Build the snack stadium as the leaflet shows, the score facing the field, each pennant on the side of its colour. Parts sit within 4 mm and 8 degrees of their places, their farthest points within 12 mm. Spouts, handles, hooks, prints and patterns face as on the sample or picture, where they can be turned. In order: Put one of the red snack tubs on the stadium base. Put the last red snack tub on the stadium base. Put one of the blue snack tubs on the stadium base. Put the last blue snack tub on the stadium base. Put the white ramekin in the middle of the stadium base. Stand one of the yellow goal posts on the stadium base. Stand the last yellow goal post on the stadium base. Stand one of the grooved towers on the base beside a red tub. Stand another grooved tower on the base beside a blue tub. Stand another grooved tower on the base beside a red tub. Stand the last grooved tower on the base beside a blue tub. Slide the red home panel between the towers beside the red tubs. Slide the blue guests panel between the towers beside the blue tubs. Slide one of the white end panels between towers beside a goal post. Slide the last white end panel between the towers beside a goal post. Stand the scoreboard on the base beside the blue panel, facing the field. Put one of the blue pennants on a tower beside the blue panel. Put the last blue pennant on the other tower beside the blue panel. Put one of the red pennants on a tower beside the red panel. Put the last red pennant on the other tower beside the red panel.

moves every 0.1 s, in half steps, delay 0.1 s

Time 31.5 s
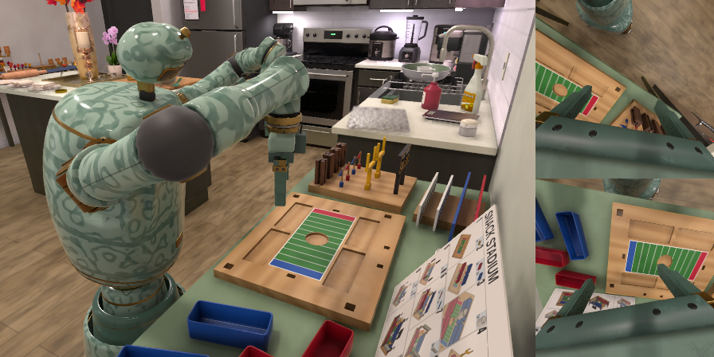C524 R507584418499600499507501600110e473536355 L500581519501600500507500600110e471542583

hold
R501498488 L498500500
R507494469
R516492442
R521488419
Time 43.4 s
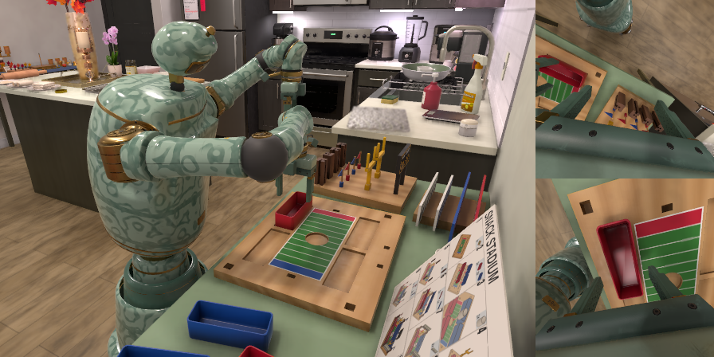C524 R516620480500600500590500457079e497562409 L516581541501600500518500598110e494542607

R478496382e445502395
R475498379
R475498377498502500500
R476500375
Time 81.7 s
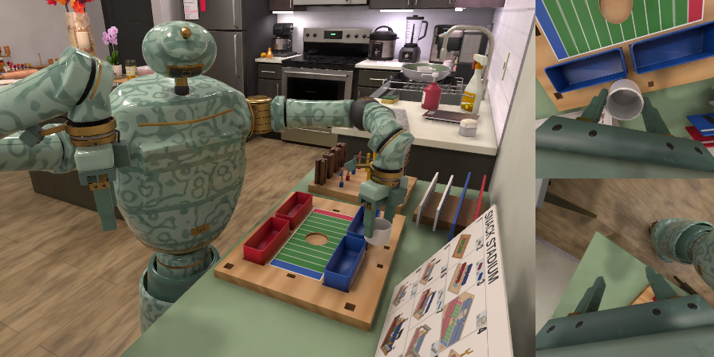C524 R435577379500600500461500592071e368549375 L563615434500600500579500562057e564564506

B473463548
B476467543
B480473535
B486481524
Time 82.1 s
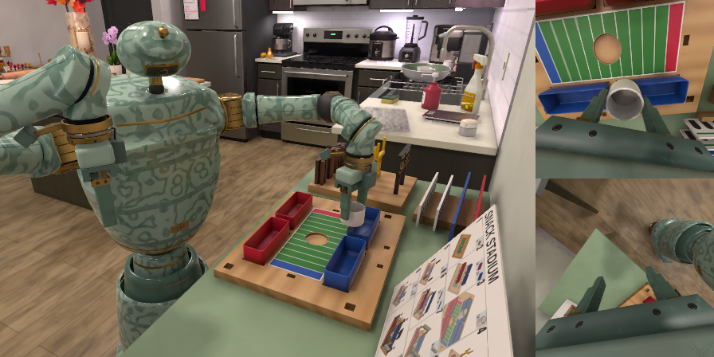C524 R433577381500600500449500586071e367549368 L552615454500600500569500572057e544564525

B493490513
hold
hold
L502500500
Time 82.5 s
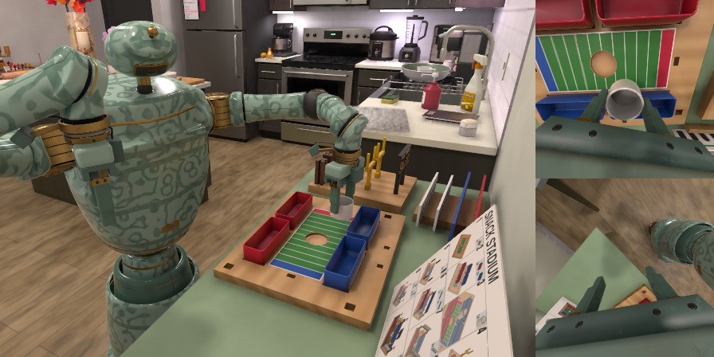C524 R433577381500600500445500583071e367549365 L548615459500600500566500575057e536564530

hold
hold
hold
L484504496
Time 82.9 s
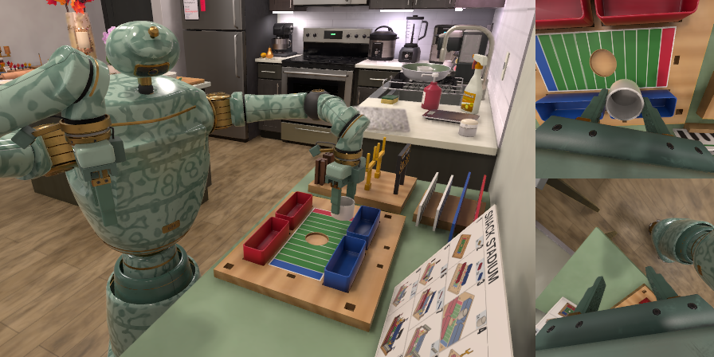C524 R433577381500600500445500583071e367549365 L548615459500600500566500575057e536564530

L465510490
L445518481
L433524478
L443536480
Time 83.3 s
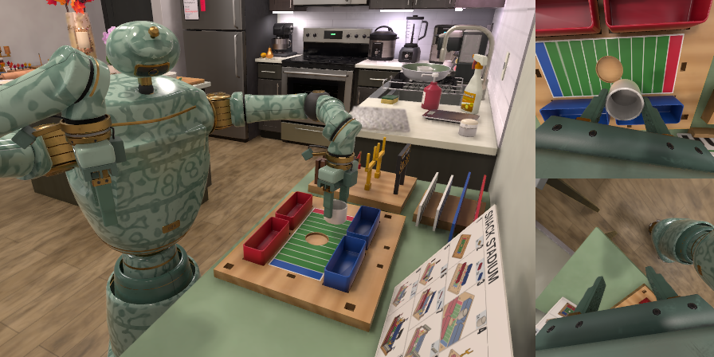C524 R433577381500600500445500583071e367549365 L541617457500600500566500575057e536565528

L460544487
L479542495
L492534498
L496518499
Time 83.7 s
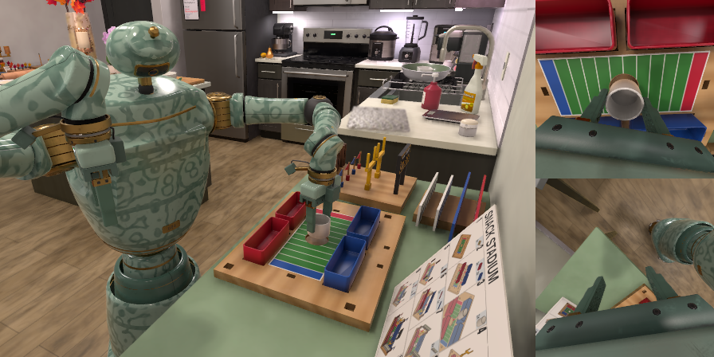C524 R433577381500600500445500583071e367549365 L532626454501600500566500575057e536569525

hold
L500498502
hold
hold
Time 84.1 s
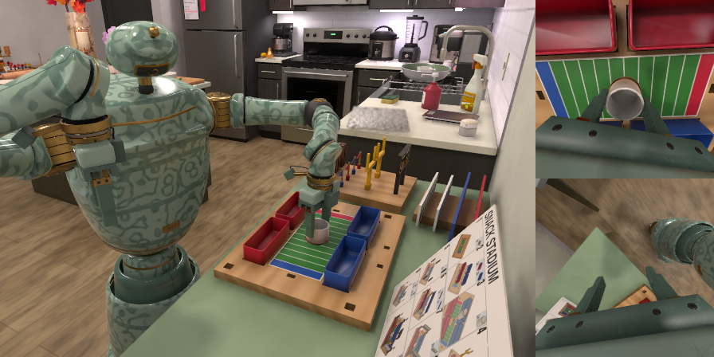C524 R433577381500600500445500583071e367549365 L532629453500600500566500575057e536570525

hold
L500504502
L500508502
L500510502
L498508500
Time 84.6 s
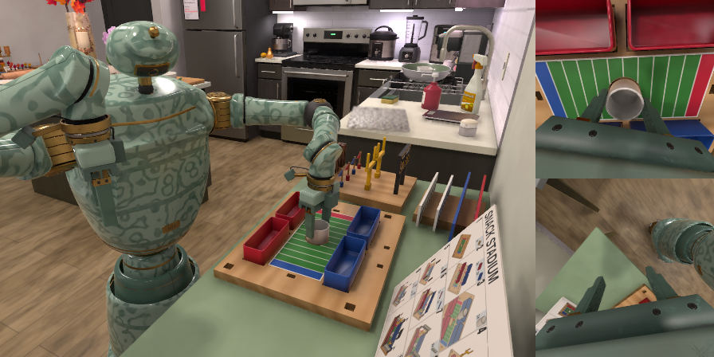C524 R433577381500600500445500583071e367549365 L532630454500600500566500575057e536571525

L498510500
L500512502
L500508502
hold
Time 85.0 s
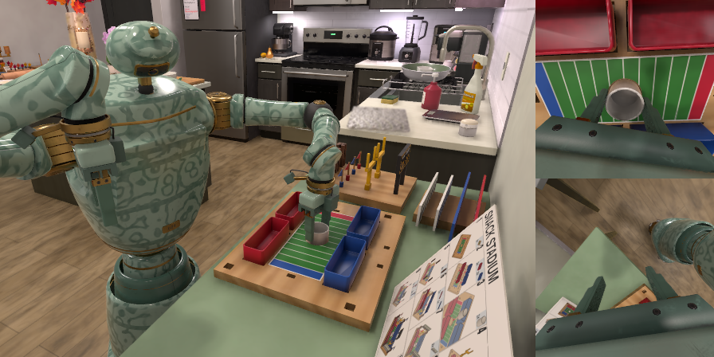C524 R433577381500600500445500583071e367549365 L532632454500600500566500575058e536572525

hold
L500502502
L500500502500500500515
hold
